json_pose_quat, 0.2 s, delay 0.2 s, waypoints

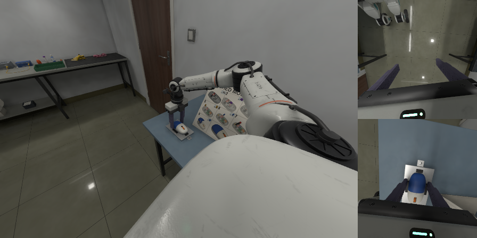R 471 -502 40, 1 0 -100, -20 -98 0, 68. L 519 318 421, 0 0 -100, 0 100 0, 128. Base. Head -52 40. Camera 122 -67 544, 47 -61 -64, -79 -61 0
{"right": {"position": [0.471, -0.502, 0.040], "rotation": [0.001, 0.995, -0.101, 0.006], "gripper": 0.068}, "left": {"position": [0.519, 0.318, 0.421], "rotation": [0.000, 0.000, 1.000, 0.000], "gripper": 0.128}, "base": [0.000, 0.000, 0.000], "head": [-0.915, 0.697]}

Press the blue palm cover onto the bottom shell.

{"right": {"position": [0.472, -0.501, 0.072], "rotation": [0.001, 0.995, -0.101, 0.004]}, "left": {"position": [0.518, 0.319, 0.420]}}
